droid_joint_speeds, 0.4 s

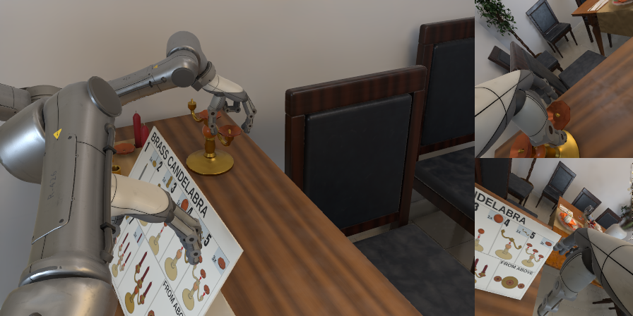R joints 68 57 -47 129 -122 98 -104, 511 -137 289, 1 0 -100, 100 0 1, 104, tips 9 -10 133, 25 112 135, 7 113 135, -11 113 131. L joints 39 36 -10 81 30 -78 18, 772 418 159, 0 0 -100, -100 -7 0, 64, tips 12 -11 134, 26 -91 136, 7 -91 135, -11 -44 71. Torso joints 768. Base. Camera 481 -720 806, 22 82 -53, 97 -25 2

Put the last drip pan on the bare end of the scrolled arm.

[0.00, 0.00, 0.00, 0.00, 0.00, 0.00, 0.00, 0.00, 0.000, 0.000, 0.000, 0.000, 0.000, 0.000, 0.000, 0.000, 0.000, 0.000, 0.000, 0.000, 0.11, 0.07, 0.05, -0.09, -0.12, -0.13, 0.20, 0.36, -0.001, 0.003, 0.000, 0.000, 0.000, 0.000, 0.000, -0.004, 0.000, 0.000, 0.000, 0.000, 0.000, 0.000, 0.000, 0.000]
